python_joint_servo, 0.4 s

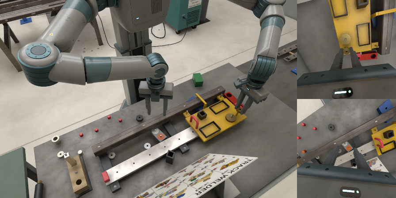R joints 88 43 -105 120 -100 76 -63, 504 -195 178, 0 0 -100, 62 78 0, 57. L joints 79 30 -99 84 82 -74 141, 664 176 112, 0 0 -100, -100 9 0, 26. Torso joints 831. Base. Camera 926 -448 835, -58 30 -76, 51 86 -5
right.servo_j([1.532, 0.751, -1.840, 2.100, -1.751, 1.329, -1.092])
right.gripper.move(0.057)
left.servo_j([1.379, 0.523, -1.727, 1.461, 1.424, -1.298, 2.455])
left.gripper.move(0.026)
torso.move(0.831)
base.move(0.000, 0.000, 0.000)

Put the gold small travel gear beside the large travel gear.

left.servo_j([1.375, 0.523, -1.732, 1.465, 1.421, -1.293, 2.451])
left.gripper.move(0.000)
